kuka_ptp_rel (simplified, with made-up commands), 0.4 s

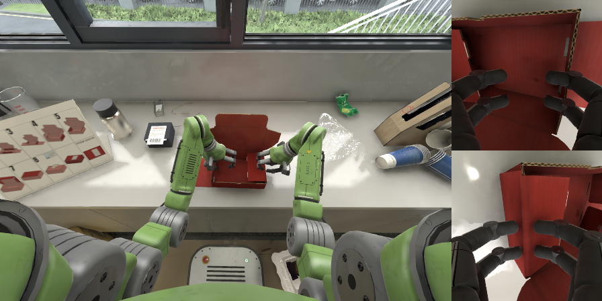R joints 11 -17 59 66 155 141 35, 470 -156 68, 3 47 -88, 1 88 47, 17, tips 18 -17 131, 18 16 130, -18 17 131, -18 -14 129. L joints -13 5 23 91 141 148 49, 473 16 73, -1 -34 -94, 6 94 -34, 44, tips 19 29 130, 18 -31 130, -18 -31 130, -18 31 131. Torso joints 707. Base. Head 1 56. Camera 99 1 742, 56 1 -83, 2 -100 0

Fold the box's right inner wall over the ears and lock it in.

R: PTP_REL {A1 1.15, A2 -0.46, A3 1.99, A4 -0.22, A5 -0.58, A6 3.32, A7 -2.37}
R: GRIP(51.4)
R: SET_thumb({thumb_x -0.2, thumb_y -10.7, thumb_z 0.2})
R: SET_index({index_x 0.0, index_y 20.5, index_z 0.4})
R: SET_middle({middle_x 0.0, middle_y 10.1, middle_z -0.3})
R: SET_ring({ring_x 0.0, ring_y 8.6, ring_z -7.5})
L: PTP_REL {A1 0.00, A2 -0.32, A3 0.09, A4 0.36, A5 -0.04, A6 0.06, A7 -0.04}
L: GRIP(47.6)
